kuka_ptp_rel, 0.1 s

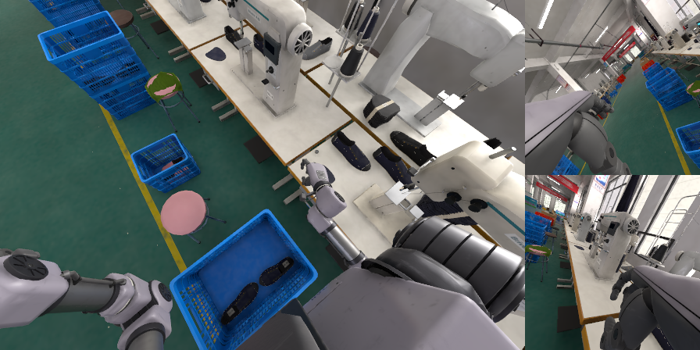R joints -35 4 123 -35 -40 62, 338 -338 218, 40 -1 -92, 74 -59 33, 16, tips 15 25 109, 23 67 110, 5 43 74, -11 40 66, -27 38 59. L joints 33 11 136 -11 -108 9, 494 371 575, 41 22 -88, -83 -30 -46, 96, tips 15 12 123, 26 -105 124, 5 -106 125, -16 -106 122, -40 -102 103. Torso joints 618. Base. Head -35 69. Camera 206 -32 925, 30 -21 -93, -57 -82 0

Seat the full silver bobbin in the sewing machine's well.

R: PTP_REL {A1 0.78, A2 4.79, A3 -2.10, A4 2.57, A5 -0.61, A6 2.50}
R: GRIP(15.9)
L: PTP_REL {A1 0.05, A2 -0.08, A3 -0.06, A4 -0.06, A5 0.04, A6 -0.05}
